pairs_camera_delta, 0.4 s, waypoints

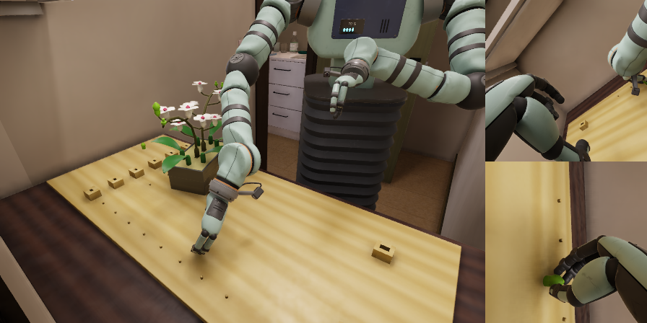R -93 179 579, -48 73 49, -14 48 -86, 10, tips 13 28 104, 20 51 106, 5 49 105. L 212 -108 623, -25 96 9, 41 2 91, 39, tips 13 -4 96, 13 -75 97, 5 -36 62. Base. Camera 474, -3 -87 -49

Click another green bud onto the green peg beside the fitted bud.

R: position x=+0 y=-13 z=-7 grip=-10 thumb thumb_x=+0 thumb_y=+6 thumb_z=-1 index index_x=-1 index_y=-4 index_z=-1 middle middle_x=+0 middle_y=-3 middle_z=-1 | L: position x=+0 y=+0 z=+0 thumb thumb_x=+0 thumb_y=-1 thumb_z=+0 index index_x=+0 index_y=+0 index_z=+0 middle middle_x=+0 middle_y=+0 middle_z=+0 | base forward=+0 left=+0 turn_left=+0.0
